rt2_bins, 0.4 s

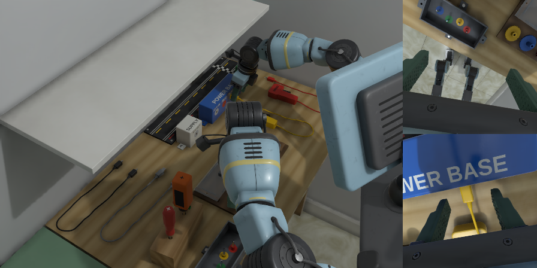R 613 -607 63, 19 -6 -98, -28 -96 1, 58. L 499 -11 277, 0 0 -100, 0 -100 0, 110. Base. Camera 404 651 1083, 19 -69 -70, -96 -27 0

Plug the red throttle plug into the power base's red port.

0 97 84 144 125 119 134 43 128 128 128 128 128 128 0 128 128 128
